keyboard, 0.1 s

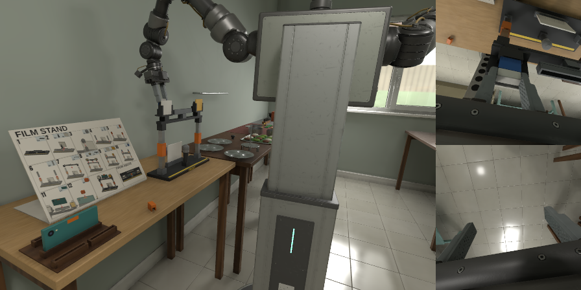R 706 47 1233, 0 100 0, -95 0 32, 110. L -244 62 1089, 25 96 -12, 43 0 90, 35. Camera 417, 1 23 97, 100 -4 0

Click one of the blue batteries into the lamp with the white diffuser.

L> z13
